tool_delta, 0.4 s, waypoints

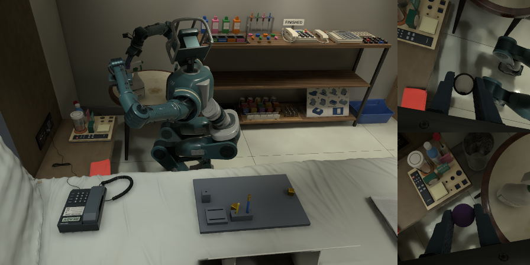R -398 711 1678, -47 88 10, 22 0 97, 29. L -364 737 1367, -7 89 46, 99 -1 16, 27. Base. Camera 1547, 2 59 81, 100 -4 0

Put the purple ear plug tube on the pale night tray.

R500500500500500500499 L500500500500500500497 B524503380
